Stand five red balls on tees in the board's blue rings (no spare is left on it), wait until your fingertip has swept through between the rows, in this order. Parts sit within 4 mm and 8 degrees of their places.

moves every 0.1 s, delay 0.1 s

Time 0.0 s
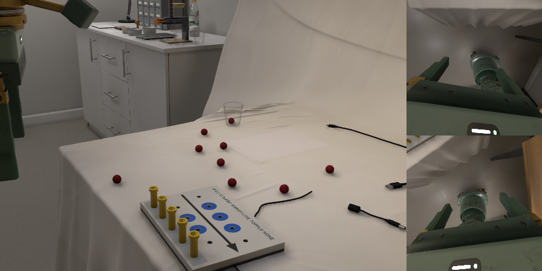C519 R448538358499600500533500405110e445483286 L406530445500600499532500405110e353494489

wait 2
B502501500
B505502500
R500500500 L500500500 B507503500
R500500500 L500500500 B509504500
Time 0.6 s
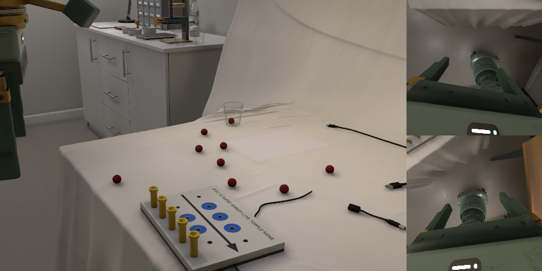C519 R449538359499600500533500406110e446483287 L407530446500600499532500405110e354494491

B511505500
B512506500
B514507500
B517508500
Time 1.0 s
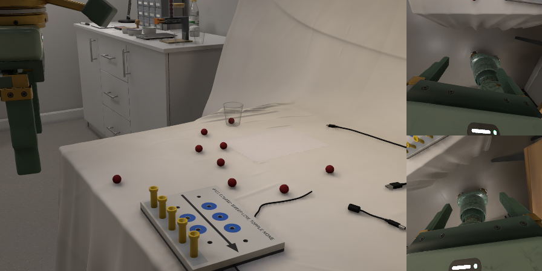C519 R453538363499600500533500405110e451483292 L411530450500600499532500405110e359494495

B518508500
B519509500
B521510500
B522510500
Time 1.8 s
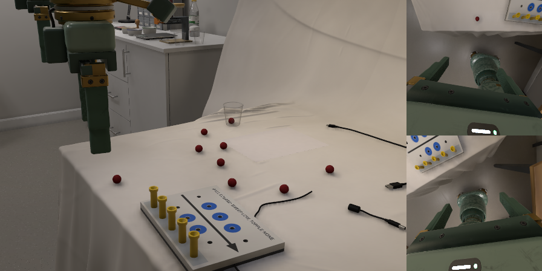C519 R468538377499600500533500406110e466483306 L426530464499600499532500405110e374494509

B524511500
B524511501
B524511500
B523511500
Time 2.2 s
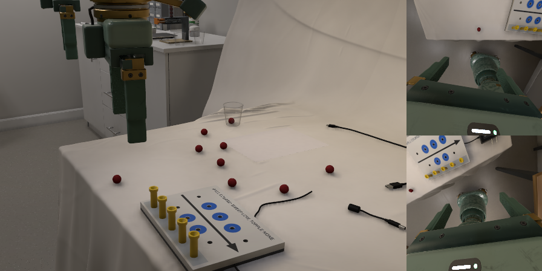C519 R476538384499600500533500406110e472483312 L433530471499600499532500405110e380494516

B522510500
B521510500
B520510500
B519509500
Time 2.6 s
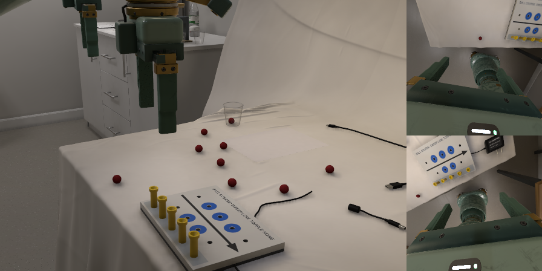C519 R484538393499600500533500406110e482483322 L442530479500600499532500405110e390494525

B518508500
B516507500
B514506500
B512505500
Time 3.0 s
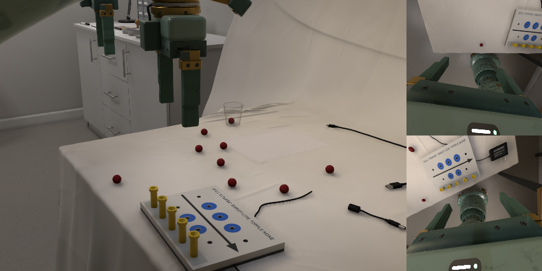C519 R491539398499600500533500406110e488483327 L448531485499600499532500405110e395494530

B510505500
B508504500
B506503500
B504502500
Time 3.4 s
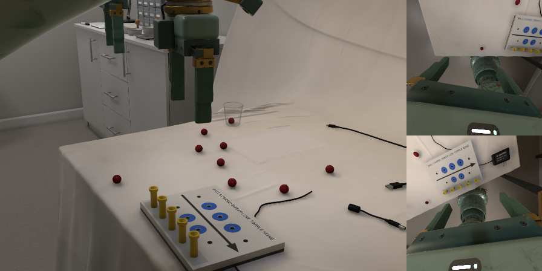C519 R493538401499600500533500406110e490483329 L451531488499600499532500405110e398494533

hold
hold
hold
R498510502500499500500 L507506505501499499500
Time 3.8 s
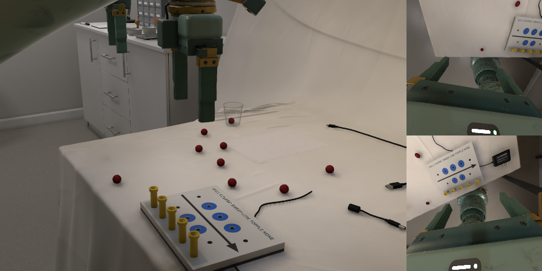C519 R494538402499600500533500406110e491483330 L452530489500600499532500405110e399494533

R496522504500497500500 L517514511501499498500
R495535506500496500500 L527522517501498496500
R493544508500495499460 L534527521502497495500
R492549509501494499460 L537529523502498495500
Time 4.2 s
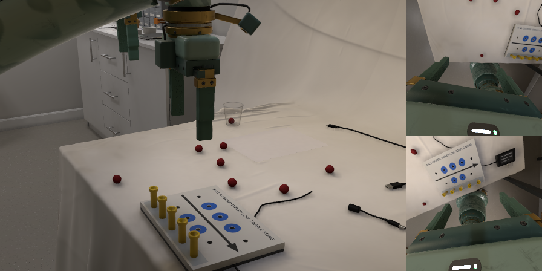C519 R493548404499600499536500407110e493488332 L459536493502600501534500406110e401498534

R492550509501494500460 L538530523503498494500
R493549506500495500462 L538530524503497494500
R495547504500497499500 L538530524503497494460
R497538502501498499500 L539530524503497493460
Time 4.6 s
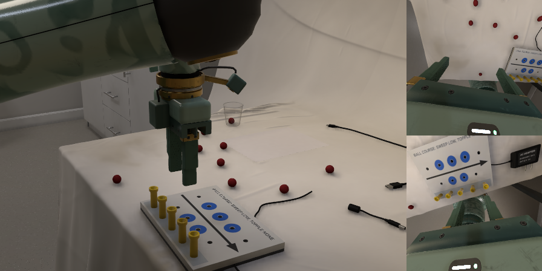C519 R489573408500600499545499411032e499502339 L478552505510599505538501408110e410509534

R499526501 L539530524503497493460
R500512500 L538529523502497493461
L537529523502497494500
L537531523503498494500
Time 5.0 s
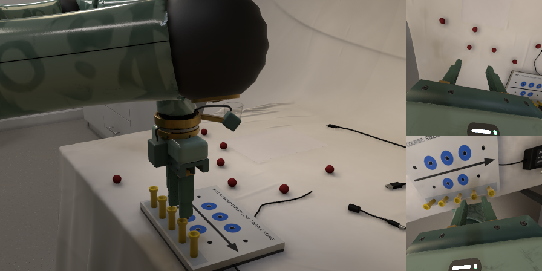C519 R489582408500600500546500411032e500506340 L495566516517598508543500410042e418518531

R499500500 L535534522503498494500
L531537519
L525538516
L516533510
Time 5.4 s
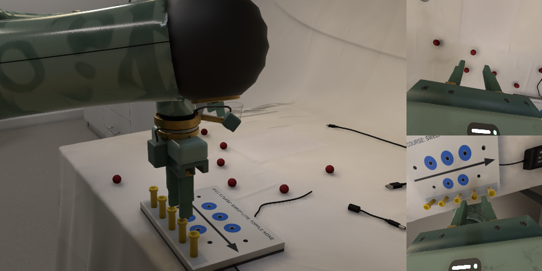C519 R489583408500600500546500411032e500507340 L508579524522597511545500411042e425525527

L507524504
L502512501
hold
L500500500
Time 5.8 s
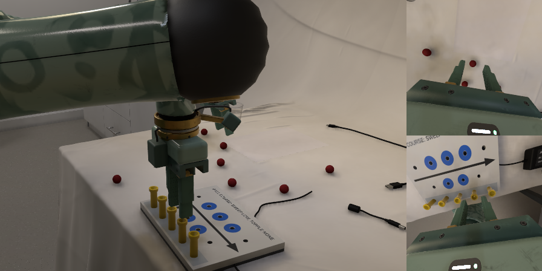C519 R489583408500600500546500411032e500507340 L512591527522597511545500411042e428530523

hold
R500501499500500500495 L500499500
R501510500
R502519500
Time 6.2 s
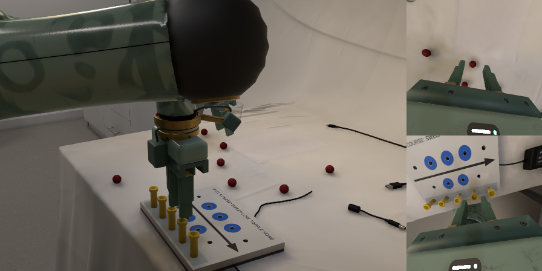C519 R489583408500600500546500411027e500508340 L512591527523597511545500411042e428530523

R502517500
R500509500
hold
hold
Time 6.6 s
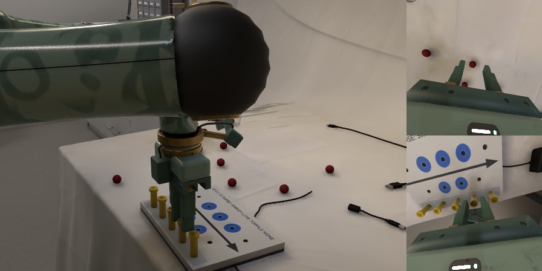C519 R490590408500600500546500411027e500511341 L512591527523597511545500411042e428530523

R500500500500500500484
hold
hold
hold
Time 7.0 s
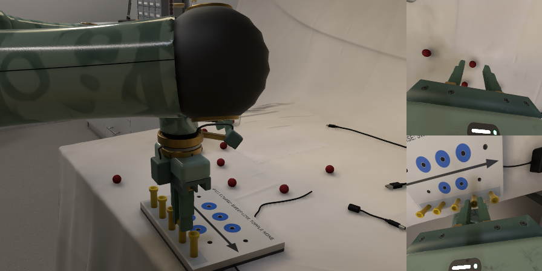C519 R490590408500600500546500411017e500511341 L512591527523597511545500411042e428530523

R499498499
R499490499
R500482501
R504481506
R510485513
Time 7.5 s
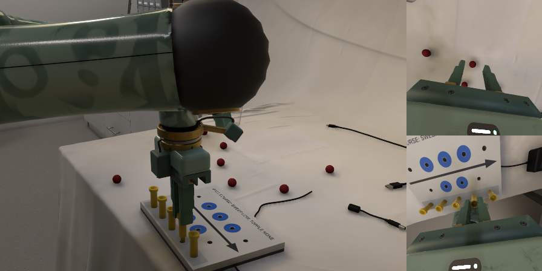C519 R490586408500600500546500411017e500508340 L512591527523597511545500411042e428530523

R518491523
R524496532
R526499534
R525501532
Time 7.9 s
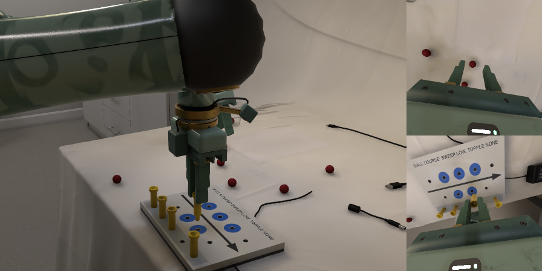C519 R497581418500600500546500411017e500506349 L512591527523597512545500411042e428530523

R518505523
R510509513
R505509505
R501506501
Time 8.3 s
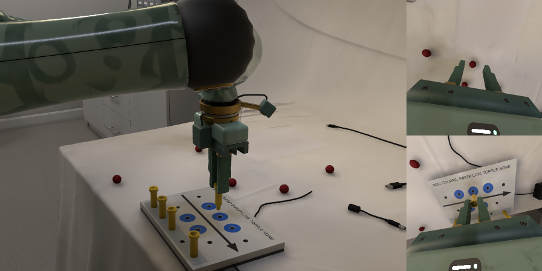C519 R506584428500600500546500411017e499509359 L512591527523597511545500411042e428530523

R500503500
hold
hold
hold
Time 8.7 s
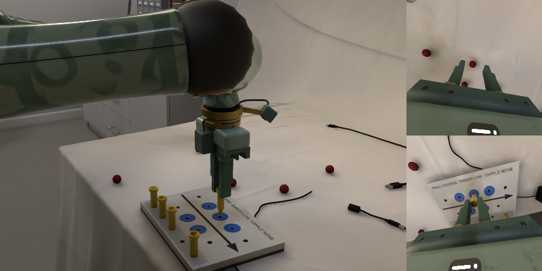C519 R506586429500600500546500411017e499510360 L512591527523597511545500411042e428530523

hold
R499499500
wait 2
R499501499
R499503499
R499505499
R499507500
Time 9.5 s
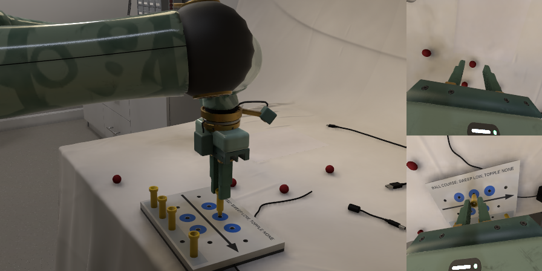C519 R506587429500600500546500411017e499511360 L512591527523597511545500411042e428530523

R500507500
R500506500
hold
hold
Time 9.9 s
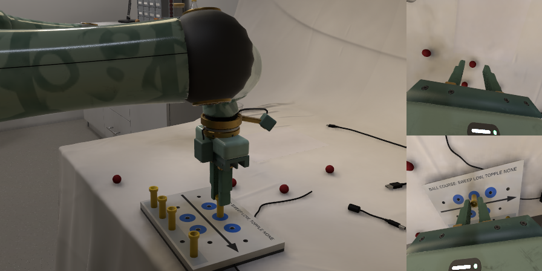C519 R506590429500600500546500411017e499513360 L512591527523597511545500411042e428530523

hold
R499500499500500500515
hold
hold
R500499500
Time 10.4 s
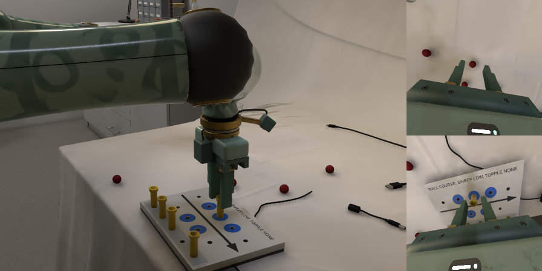C519 R506590429500600500546500411032e499513360 L512591527523597511545500411042e428530523

R500494500
R499485500
R493482502
R482486505
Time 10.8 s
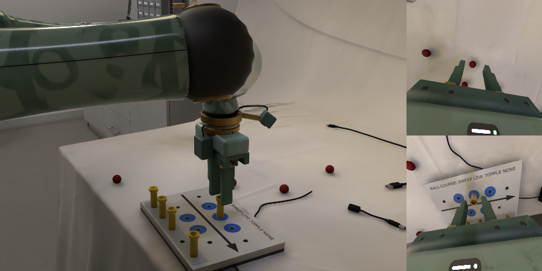C519 R506587429500600500546500411032e499511360 L512591527523597511545500411042e428530523

R470492508
R460497511
R454500512
R452501512
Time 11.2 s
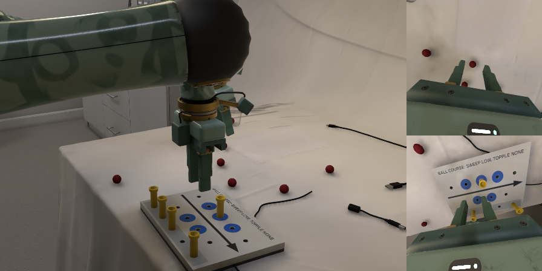C519 R494583432500600500546500411032e498508363 L512591527523597511545500411042e428530523

R459501511
R470501508
R482500504
R492499501
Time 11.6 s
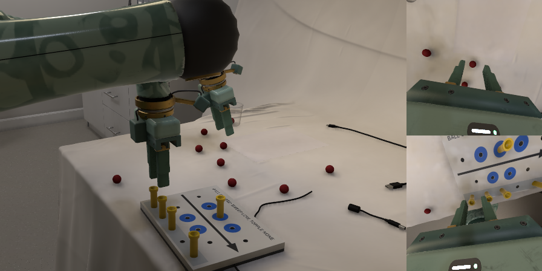C519 R476584437501600500546499411032e496509371 L512591527523597511545500411042e428530523

hold
hold
R501509501500501500495
R501516501
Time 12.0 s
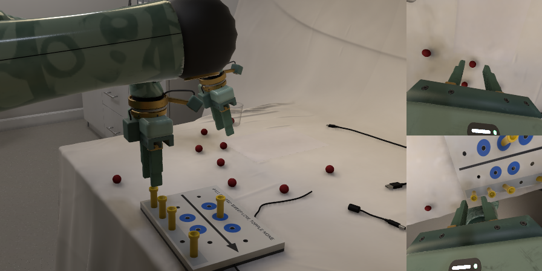C519 R475584437500600500546500411032e496509372 L512591527523597511545500411042e428530523

R500514500
R500508500
R500503500
hold
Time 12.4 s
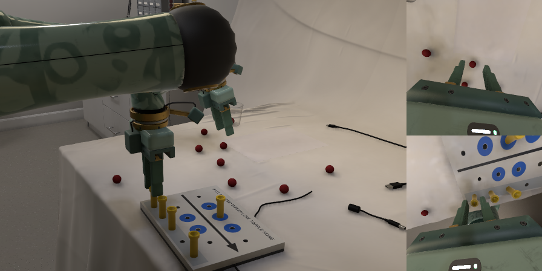C519 R475590438500600500545500411027e496512373 L512591527523597511545500411042e428530523

hold
R499500499500500500485
hold
hold
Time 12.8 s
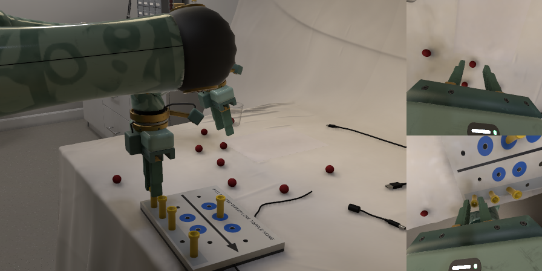C519 R475590438500600500545500411017e496512373 L512591527523597511545500411042e428530523

hold
R500494500
R500485500500500500494
R504481500
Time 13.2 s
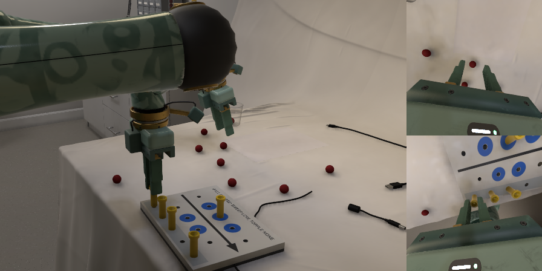C519 R475587438500600500545500411017e496511372 L512591527523597511545500411042e428530523

R511483500
R522488500
R535493501
R542498501e503505493
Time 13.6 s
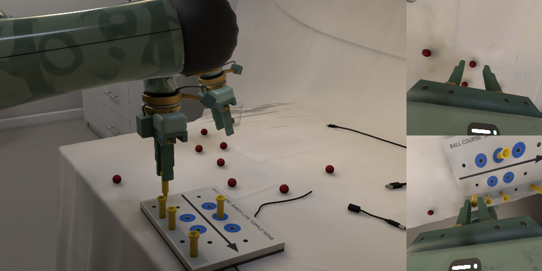C519 R485581438500600500545500411017e496507370 L512591527523597511545500411042e428530523

R544500501e502506496
R536504501
R522507501
R511509501
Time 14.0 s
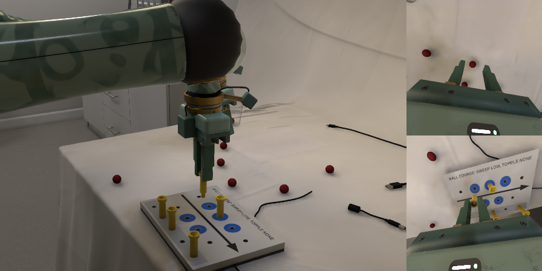C519 R500583439499600500545500411017e497510369 L512591527523597511545500411042e428530523

R504507501
R500504500
hold
hold
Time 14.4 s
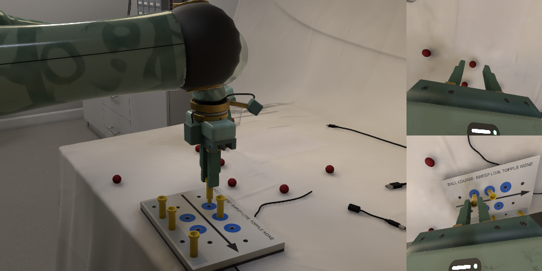C519 R501586439500600500545500411017e497511369 L512591527523597511545500411042e428530523

hold
R499502500
R498504500
R499505500
R499506500
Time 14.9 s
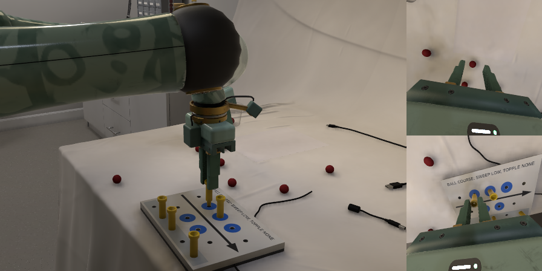C519 R501587439500600500545500411017e497512369 L512591527523597511545500411042e428530523

R499507500
R500507500
hold
hold
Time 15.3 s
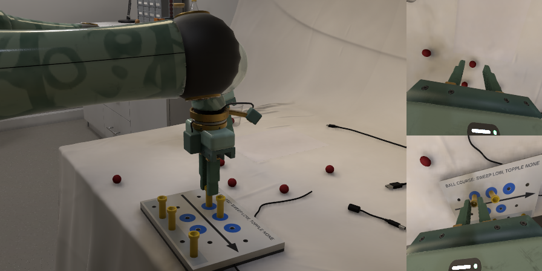C519 R501590439500600500545500411017e497514370 L512591527523597511545500411042e428530523

hold
R499499499500500500515
hold
hold
R500500500
